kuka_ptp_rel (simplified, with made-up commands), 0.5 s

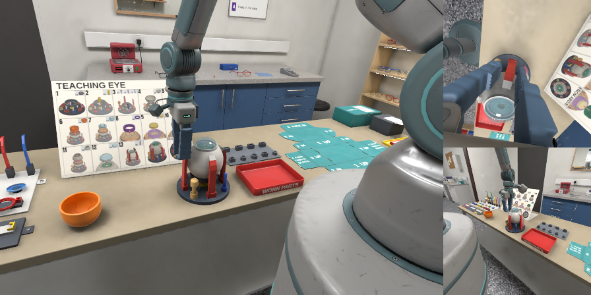R joints -17 45 106 1 29 107, 539 161 137, -1 1 -100, 100 -1 -1, 30. Torso joints 370. Base. Camera -77 342 481, 79 -40 -46, -41 -91 8

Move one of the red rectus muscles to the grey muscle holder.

PTP_REL {A1 -0.11, A2 3.36, A3 -0.26, A4 0.09, A5 -3.13, A6 0.00}
